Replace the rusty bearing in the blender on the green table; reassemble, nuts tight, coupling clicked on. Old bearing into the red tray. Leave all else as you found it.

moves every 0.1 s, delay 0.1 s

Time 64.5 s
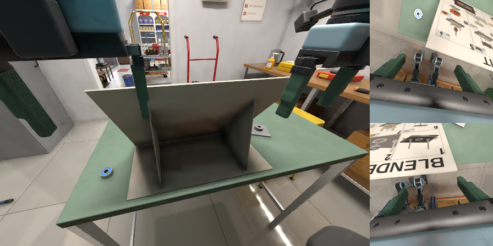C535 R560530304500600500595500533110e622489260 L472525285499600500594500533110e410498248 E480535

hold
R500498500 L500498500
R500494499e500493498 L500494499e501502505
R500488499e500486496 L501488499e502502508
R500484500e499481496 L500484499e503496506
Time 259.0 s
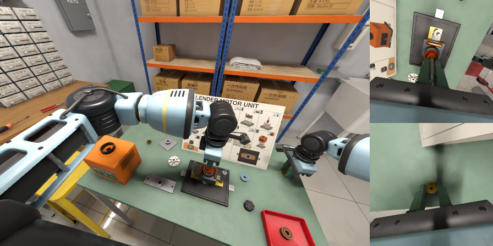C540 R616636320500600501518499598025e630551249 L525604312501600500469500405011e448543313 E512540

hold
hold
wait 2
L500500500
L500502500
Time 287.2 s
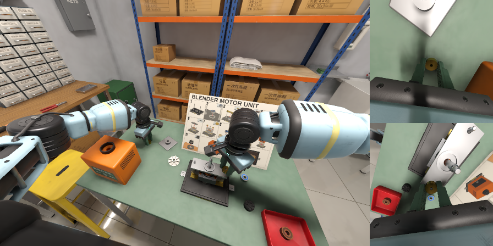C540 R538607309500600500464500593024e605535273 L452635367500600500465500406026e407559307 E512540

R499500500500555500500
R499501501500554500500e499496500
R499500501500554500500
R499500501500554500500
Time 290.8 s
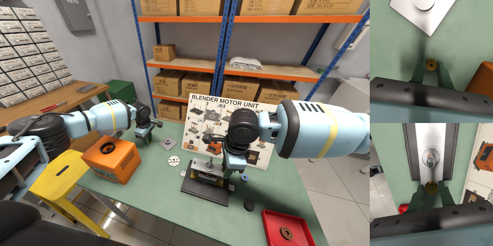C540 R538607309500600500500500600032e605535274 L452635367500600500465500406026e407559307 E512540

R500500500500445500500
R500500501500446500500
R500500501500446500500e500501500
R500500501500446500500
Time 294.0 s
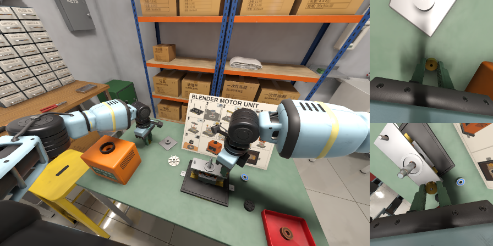C540 R538607308500600500577500564024e605534273 L452635367500600500465500406026e407559307 E512540

R500500500500554499500
R500500500500554499500e498493500
R500500500500554499500
R500500500500554499500
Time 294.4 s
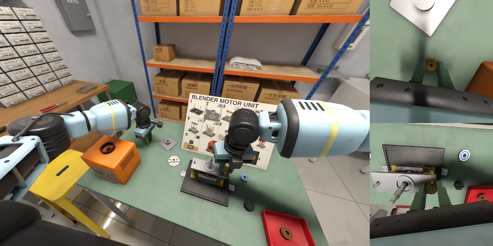C540 R538608309499600500599500487024e604533273 L452635367500600500465500406026e407559307 E512540

R500500500500554499500e499496500
R500500500500554499500
R500500500500554499500e496493501
R500500500500554499500
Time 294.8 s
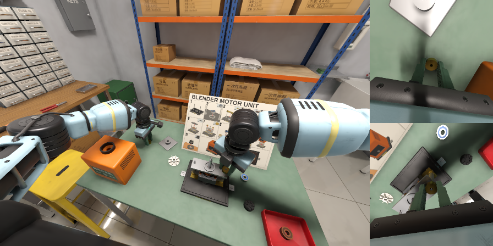C540 R538607309499600500558500419024e604531273 L452635367500600500465500406026e407559307 E512540

R500500500500555499500
R500500501500550500500e497493500
R500500501500531500500
R500500501500507500510
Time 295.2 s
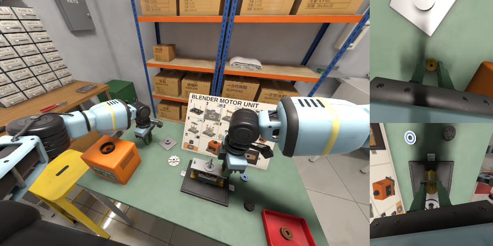C540 R538607308500600500487500401024e603528273 L452635367500600500465500406026e407559307 E512540

R500500501500479500508
R500500500500457500500
R500501500500448500500e500505501
R500500500500446500500
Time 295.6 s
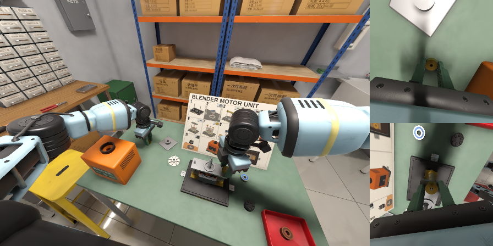C540 R538607308500600500526500403032e604529273 L452635367500600500465500406026e407559307 E512540

R500500500500445500500
R500500500499446500500e500505501
R499500500499446500500
R499500500500446500500e501502500
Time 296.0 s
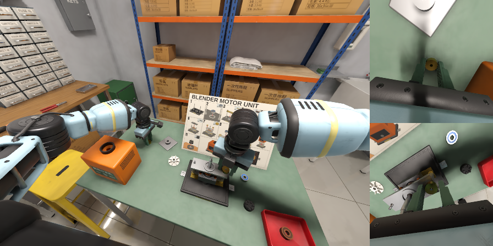C540 R538607309500600500588500453032e604532273 L452635367500600500465500406026e407559307 E512540

R500501500500446500500
R501500501500445500500e501503500
R500500501500446500500
R500500500500446500500e500501500
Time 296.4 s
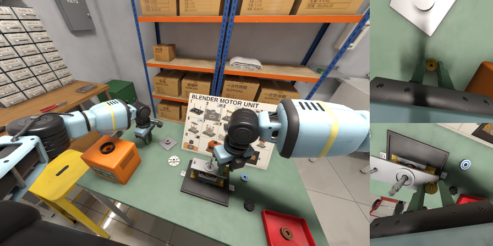C540 R538607309500600500594500533032e604533273 L452634367500600500465500406026e407559307 E512540

R500500500500446500500
R500500500500446500500
R500501500499445500500e501503500
R500500500499446500500
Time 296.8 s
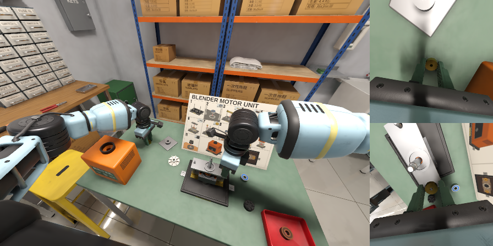C540 R538608309500600500540500592032e605535274 L452635367500600500465500406026e407559307 E512540

R500500501500446500500
R500500500500446501500e500501500
R500500500500446500500
R500500500500446500500
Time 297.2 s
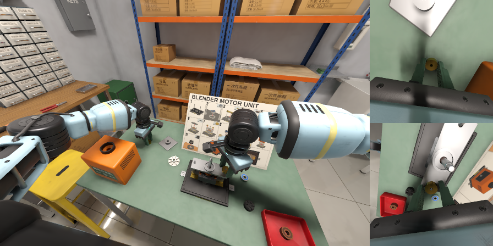C540 R538607309500600500460500592032e605536274 L452635367500600500465500406026e407559307 E512540

R500500500500446500500e501503500
R500500501500446500500
R500500500500445500500e500501500
R500500500500445501500
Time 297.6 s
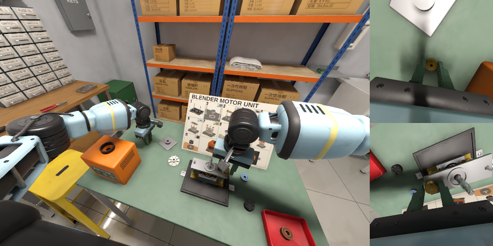C540 R538607309500600500405500532032e605537274 L452634367500600500465500406026e407559307 E512540

R500500500499447501500e502501499
R500501500499447500500
R500500501500445500500e499502501
R500500501500450500500
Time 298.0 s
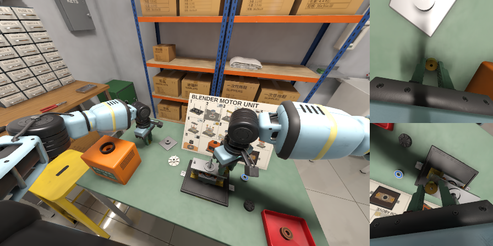C540 R538607308500600499412500453032e606538274 L452634367500600500465500406026e407559307 E512540

R500500500500469500500
R500500500500489500500
hold
hold
